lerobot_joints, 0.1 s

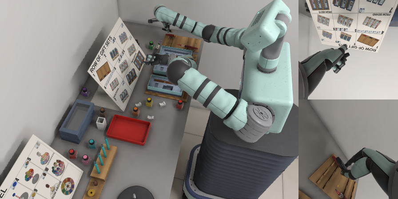R joints 48 44 -3 64 61 -147 130, 522 -538 94, -22 2 -97, 0 -100 -2, 3, tips 13 28 104, 13 49 105, 5 38 53. L joints 117 8 -110 93 68 -134 55, 536 -61 292, 70 55 46, -71 61 35, 0, tips 45 -84 65, 19 -39 47, 4 -38 45. Torso joints 238. Base. Camera 273 789 1142, 16 -59 -79, -96 -27 0
{"right_j1.pos": 47.5, "right_j2.pos": 44.1, "right_j3.pos": -3.3, "right_j4.pos": 64.2, "right_j5.pos": 60.5, "right_j6.pos": -147.2, "right_j7.pos": 129.6, "right_grip.pos": 4, "right_thumb_x.pos": 12.8, "right_thumb_y.pos": 27.7, "right_thumb_z.pos": 104.2, "right_index_x.pos": 13.2, "right_index_y.pos": 49.1, "right_index_z.pos": 105.2, "right_middle_x.pos": 5.3, "right_middle_y.pos": 37.9, "right_middle_z.pos": 53.1, "left_j1.pos": 117.1, "left_j2.pos": 7.8, "left_j3.pos": -109.9, "left_j4.pos": 93.0, "left_j5.pos": 67.9, "left_j6.pos": -133.6, "left_j7.pos": 54.5, "left_grip.pos": 0, "left_thumb_x.pos": 44.8, "left_thumb_y.pos": -84.1, "left_thumb_z.pos": 65.3, "left_index_x.pos": 18.9, "left_index_y.pos": -38.8, "left_index_z.pos": 47.3, "left_middle_x.pos": 4.3, "left_middle_y.pos": -37.6, "left_middle_z.pos": 44.9, "t1.pos": 238.2, "forward.pos": 0.0, "left.pos": 0.0, "turn_left.pos": 0.0}

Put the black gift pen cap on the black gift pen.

{"right_j1.pos": 44.8, "right_j2.pos": 45.3, "right_j3.pos": -2.9, "right_j4.pos": 72.3, "right_j5.pos": 59.0, "right_j6.pos": -137.8, "right_j7.pos": 132.2, "right_grip.pos": 0, "right_thumb_x.pos": 14.1, "right_thumb_y.pos": 38.6, "right_thumb_z.pos": 101.0, "right_index_x.pos": 14.9, "right_index_y.pos": 38.1, "right_index_z.pos": 101.4, "right_middle_x.pos": 5.2, "right_middle_y.pos": 37.9, "right_middle_z.pos": 52.9, "left_j1.pos": 118.0, "left_j2.pos": 7.3, "left_j3.pos": -107.5, "left_j4.pos": 90.4, "left_j5.pos": 73.3, "left_j6.pos": -129.8, "left_j7.pos": 45.8, "left_grip.pos": 0, "left_thumb_x.pos": 45.5, "left_thumb_y.pos": -84.2, "left_thumb_z.pos": 65.3, "left_index_x.pos": 19.1, "left_index_y.pos": -41.0, "left_index_z.pos": 46.6, "left_middle_x.pos": 4.3, "left_middle_y.pos": -40.0, "left_middle_z.pos": 43.7, "t1.pos": 237.1, "forward.pos": 0.1, "left.pos": -0.2, "turn_left.pos": 0.0}
